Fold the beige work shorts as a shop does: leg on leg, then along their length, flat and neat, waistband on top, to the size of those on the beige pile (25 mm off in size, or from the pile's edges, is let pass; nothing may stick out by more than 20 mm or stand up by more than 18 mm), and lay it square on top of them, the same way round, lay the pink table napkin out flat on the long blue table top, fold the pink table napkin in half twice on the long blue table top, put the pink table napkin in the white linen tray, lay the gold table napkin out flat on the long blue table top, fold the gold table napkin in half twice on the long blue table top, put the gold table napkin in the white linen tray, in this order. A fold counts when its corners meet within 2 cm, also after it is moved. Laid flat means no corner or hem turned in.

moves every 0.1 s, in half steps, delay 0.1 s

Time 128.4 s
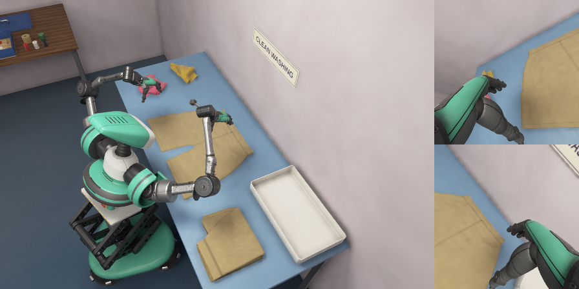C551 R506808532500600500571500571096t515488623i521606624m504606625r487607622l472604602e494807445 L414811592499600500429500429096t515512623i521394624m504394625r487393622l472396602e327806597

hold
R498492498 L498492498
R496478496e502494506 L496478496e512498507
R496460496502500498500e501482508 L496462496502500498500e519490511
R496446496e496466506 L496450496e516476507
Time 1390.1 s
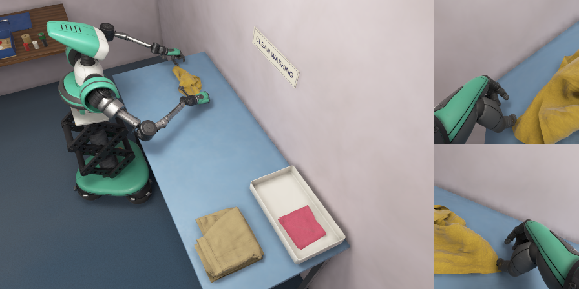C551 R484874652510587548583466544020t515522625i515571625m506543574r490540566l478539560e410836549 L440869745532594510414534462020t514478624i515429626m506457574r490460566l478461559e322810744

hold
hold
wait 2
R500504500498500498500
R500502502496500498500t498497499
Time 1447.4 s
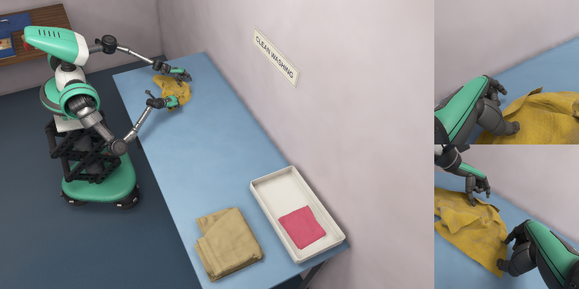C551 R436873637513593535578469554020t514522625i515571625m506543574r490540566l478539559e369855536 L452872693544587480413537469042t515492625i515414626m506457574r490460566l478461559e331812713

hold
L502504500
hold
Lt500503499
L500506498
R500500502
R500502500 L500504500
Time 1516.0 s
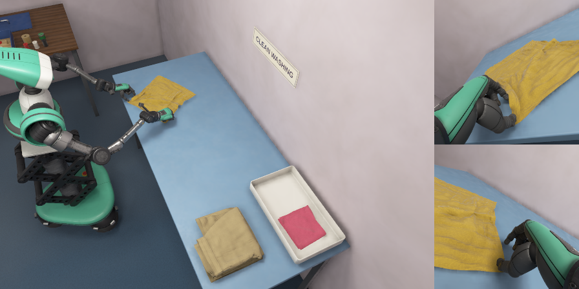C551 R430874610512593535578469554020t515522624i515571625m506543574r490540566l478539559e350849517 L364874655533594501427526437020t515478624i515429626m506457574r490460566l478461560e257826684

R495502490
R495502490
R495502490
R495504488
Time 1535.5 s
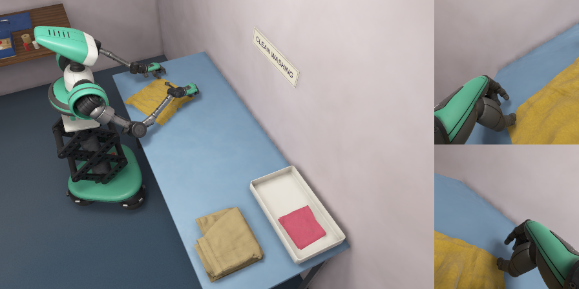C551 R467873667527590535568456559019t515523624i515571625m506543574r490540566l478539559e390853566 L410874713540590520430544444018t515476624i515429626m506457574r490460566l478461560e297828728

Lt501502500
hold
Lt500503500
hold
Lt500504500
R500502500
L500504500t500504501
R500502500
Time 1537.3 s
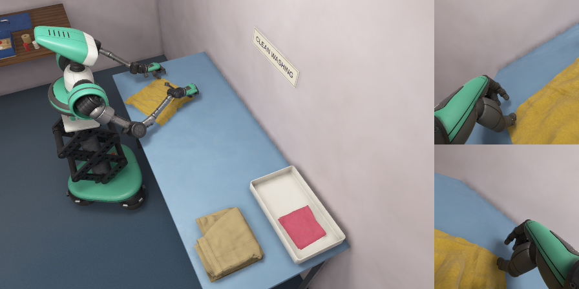C551 R467874666527590535568456559018t515524624i515571625m506543574r490540566l478539559e390853566 L410874713540590520430544444018t515476624i515429626m506457574r490460566l478461560e297828728

Lt500506501
Rt500499501
Rt500498501 Lt500507501
hold
R504502502500502500500 L502504500
R508504501 L504504502
R512502499500504500500t499497500 L508504503500502500500t500507500
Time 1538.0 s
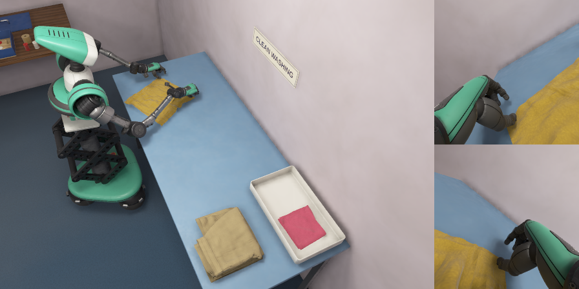C551 R467874667527590535568456559018t515524625i515571625m506543574r490540566l478539559e390853567 L410873713540589521430544444019t515477625i515429626m506457574r490460566l478461560e297828728

R518502497500504500500t499497500 L514506507500504500500t500506500
R522504493500506500500 L521506511500506500500
R523504490500506500500 L527504512
R523504490500506498500 L529504512500504500500t500502500
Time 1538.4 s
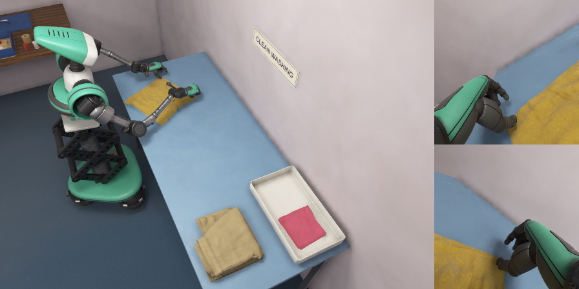C551 R470874665528590534570456556019t516524624i515571625m506543574r490540566l478539559e390852568 L413873714540590519428544446022t515480625i515429626m506457574r490460566l478461560e298828728

R525504488500506498500 L529504510500504500500
R523504486500506500500 L529504510500506500500t501500500
R521504487500506500500t498497500 L529502510500506500500
R521504487500508500500 L529502508502508500500t501500501
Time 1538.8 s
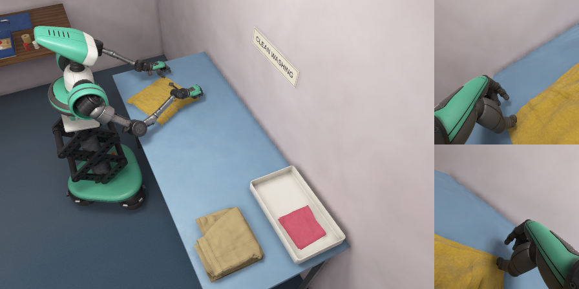C551 R475874663530589533572456553018t516524624i515571625m506543574r490540566l478539559e391852568 L418873716540590518426543448021t515479624i515429626m506457574r490460566l478461560e302829728

R519504487500508500500 L530502504500508498500
R517504485498508500500t498496501 L528502502500508498500t500500501
R517504485498508500500 L528502502500508500500t500501500
R517504485500508500500 L530502500500506500500t500500499
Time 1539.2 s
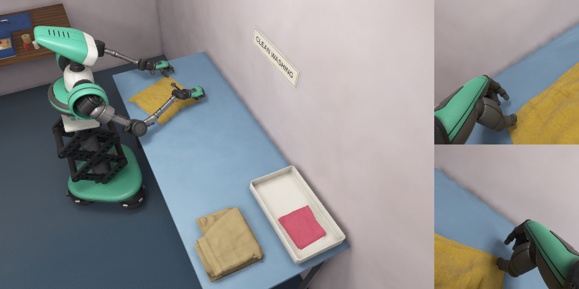C551 R479874660531590531575456549019t516524624i515571625m506543574r490540566l478539559e391851569 L424873717541590515423544453020t515478625i515429626m506457574r490460566l478461560e305829727

R515506487500506500500 L530502498500506500500
R515506485500506498500t497497500 L530502498500506498500
R515506485500506498500 L530502500500506498500
R515506485500506500500 L530500498500506500500t500501501
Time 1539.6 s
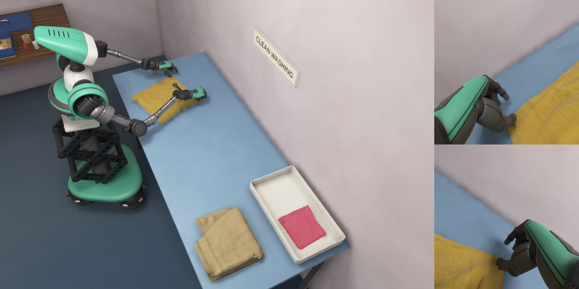C551 R482874657534589530577456546018t515524624i515571625m506543574r490540566l478539559e391851569 L430873716542590513421544456019t515477624i515429626m506457574r490460566l478461560e309830726

R515506485500506500500 L528502496500506500500t500501501
R515506485498506500500 L528502496500506500500
R515506485498506500500t498496501 L528502498500506500500
R515504485500506500500t498495501 L530502498500506500500
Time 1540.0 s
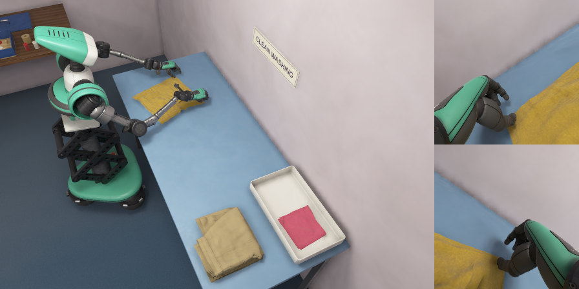C551 R485874654534589528579456543018t515524624i515571625m506543574r490540566l478539559e391851569 L436873716542590511419543460018t515476624i515429626m506457574r490460566l478461560e313830724

R515506485500506500500 L530504498500506500500
R515506485500506500500 L528504498500506500500
R515508487498508500500 L528504498500506498500
R517506487498508500500 L528504498500506498500t500502500
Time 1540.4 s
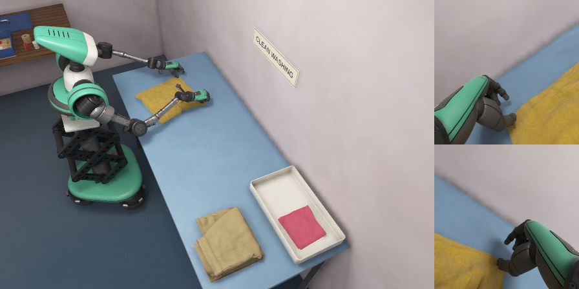C551 R487873651536589527581456539019t515523625i515571625m506543574r490540566l478539559e391851569 L442873715543590510418543463018t515476625i515429626m506457574r490460566l478461560e318830723

R517506487500506500500 L530504496500506500500
R517506485500506500500t499496500 L530504496502506500500
R515506485500506500500 L530504496500506500500
R515506485500506500500 L528504498500506500500
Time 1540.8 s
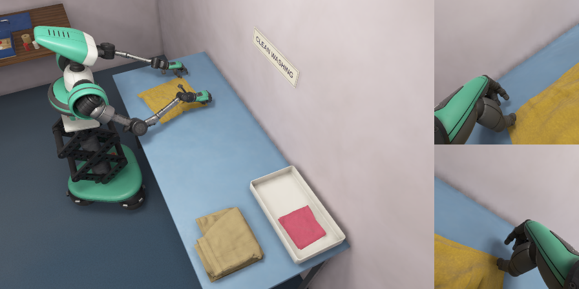C551 R490873649537589526583456536019t515523625i515571625m506543574r490540566l478539559e392850569 L447873715544590508416544467018t515476624i515429626m506457574r490460566l478461560e323830721

R515506487500506498500 L528504498500506500500t501503501
R517504487498506498500 L530504496500506500500
R515506487498506500500 L530504496500506500500
R517506485500508500500 L528504496500506500500t501503500
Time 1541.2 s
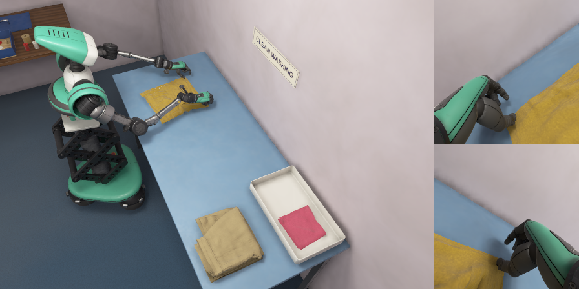C551 R493873646538589524584456532020t515522624i515571625m506543574r490540566l478539559e392850570 L454873714544590506415543471018t515476625i515429626m506457574r490460566l478461560e328829718

R515506485500506500500 L528504496500506500500
R515506487500506500500t498497501 L528504496
R517506487498506500500 L530504496500504500500
R515506487498506500500t498498501 L530504494500506500500
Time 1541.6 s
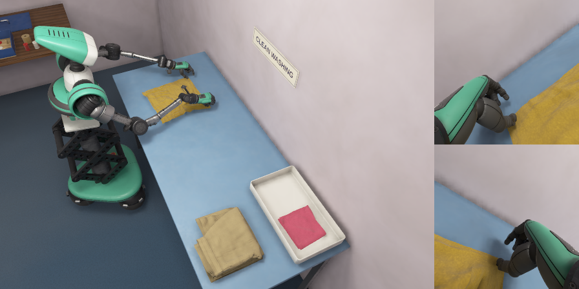C551 R496873644539589522585456528020t515523624i515571625m506543574r490540566l478539559e393849570 L459873713544590504414543474019t515477624i515429626m506457574r490460566l478461560e333828716

R515506485500506500500 L530504494500506498500
R515506487500506500500 L528504496500506498500t500502501
R515506489500506500500t497497500 L524504496500504500500
R511504491 L520504497500504500500
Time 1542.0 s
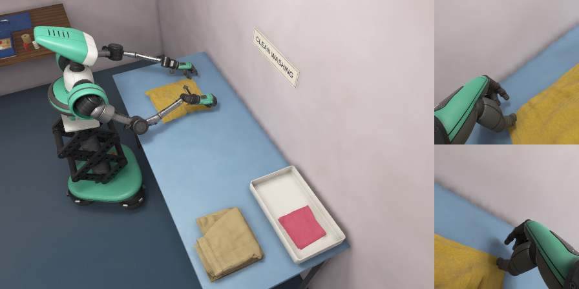C551 R499873641540589521586456524019t515524625i515571625m506543574r490540566l478539559e393848571 L465873712544590502413544478019t515477624i515429626m506457574r490460566l478461560e339826712

R508504493500504500500 L516504497
R506504494 L510504499
Rt499497500
hold
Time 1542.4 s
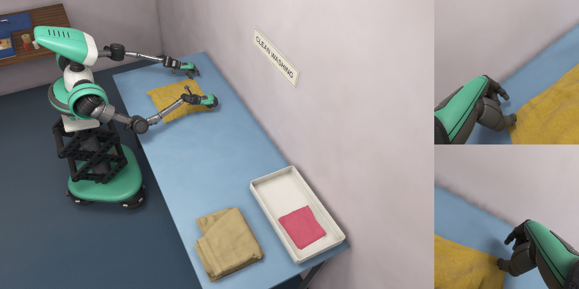C551 R500873640540589520587456522019t514523625i515571625m506543574r490540566l478539559e394848572 L468873711544590501412544479019t515477625i515429626m506457574r490460566l478461560e342824710

hold
R500498500 L500498500
R500490500 L500490500i500501500
R500480500498498500500t500498500 L500480502
R496470500498496500500t501501500i501499500 L496470502502496502500t500499500
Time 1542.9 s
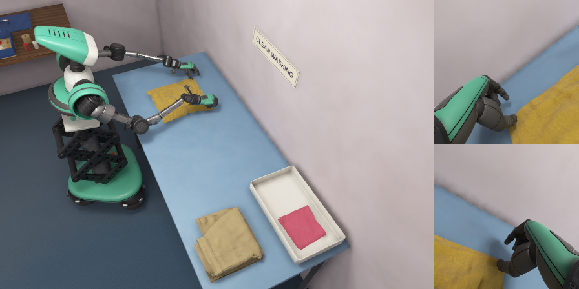C551 R500873639540590520587456522021t514521625i515571625m506543574r490540566l478539559e394848571 L468872711544590501412544479021t515479625i515429626m506457574r490460566l478461560e342824710

R484468499498492502500t501503500i500499500 L482470501502492504500t500498499
R470474498496490502500t501503500 L468474500500490504500
R462480498496490502500 L460478503500490504500
R460482499496492502500 L458480503500490504500t500499500
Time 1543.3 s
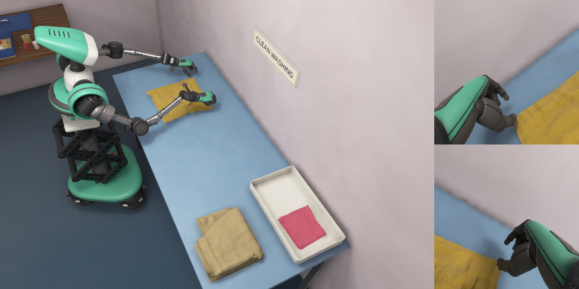C551 R497867639538590520586458527019t514523625i515570625m506543574r490540566l478539559e394848568 L464867711542590504413542475019t515477624i515430626m506457574r490460566l478461560e339823713

R462482498498492504500 L458484503500492504500
R462484498498494504500 L458486503500494504500
R462484496498494502500 L456484503500494502500
R460484499498494502500 L456484503500494502500e465490524
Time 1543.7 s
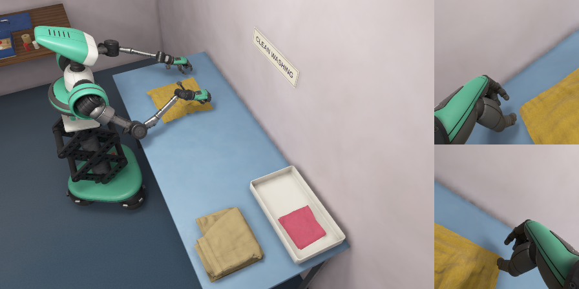C551 R488863639535592520585460533018t515524625i515570625m506543574r490540566l478539559e392851564 L454863712540592507413540470018t515476624i515430626m506457574r490460566l478461560e331823719

R460484499498494502500 L456486503500494504500
R462484498498494502500 L458484503500494504500i500501500
R464488498498496502500 L462488502
R470488498498496502500 L468488502500496502500
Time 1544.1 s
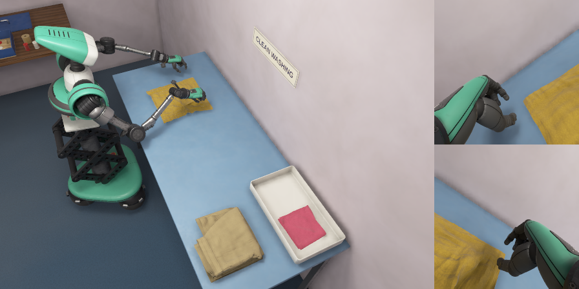C551 R479860639533592520584461537018t515524625i515570625m506543574r490540566l478539559e390853560 L445860713538592509414538466018t515476624i515430626m506457574r490460566l478461560e324822724

R476490500 L476492502
R484494499 L482494501500498502500
R492498499
R498498498500498500500
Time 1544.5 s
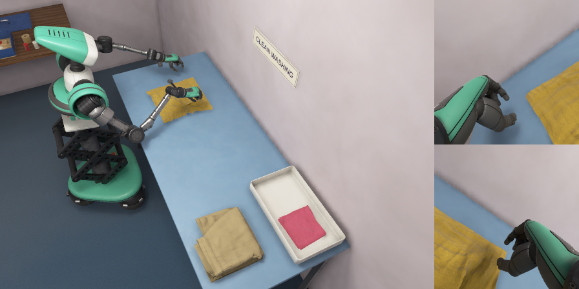C551 R475858639532592520584462539018t515524625i515570625m506543574r490540566l478539559e389854558 L440858713537592510414538465017t515476624i515431626m506457574r490460566l478461560e320821726

L500498500
hold
B499500500
B493499500
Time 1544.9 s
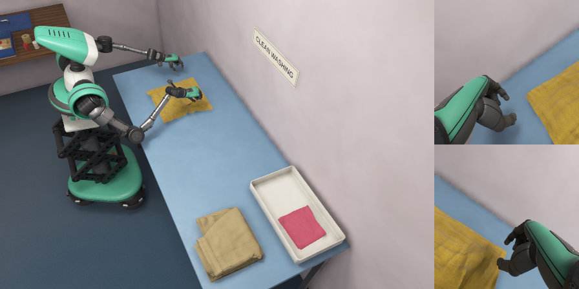C551 R475858639532593520584462540018t515524625i515570625m506543574r490540566l478539559e389854558 L440858713536593510414537465017t515476624i515431626m506457574r490460566l478461560e320821726

B482496500
R496496498500500500500 B468493500
B456491499
B446490499
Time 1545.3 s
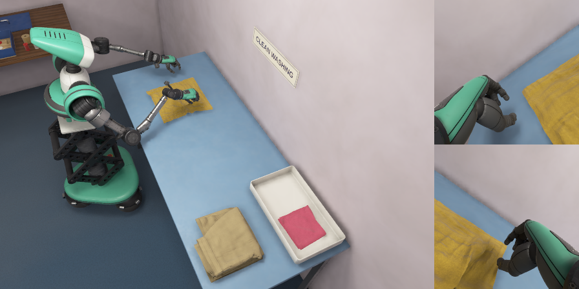C551 R468859634532593520584463540018t515524625i515570625m506543574r490540566l478539559e383854554 L433859708536593510414537464017t515476624i515431626m506457574r490460566l478461560e314821722

B440489499
B437488500
B437488500
L500500500 B440488499
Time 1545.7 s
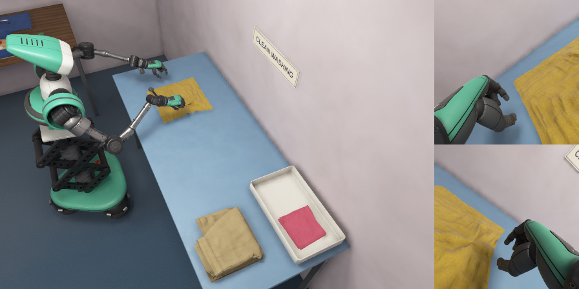C551 R446858618532593520584463539018t515524625i515570625m506543574r490540566l478539559e363854539 L412858693536593510414537465017t515476624i515431626m506457574r490460566l478461560e294821707

B446489499
B455491499
B466494500
B479496500
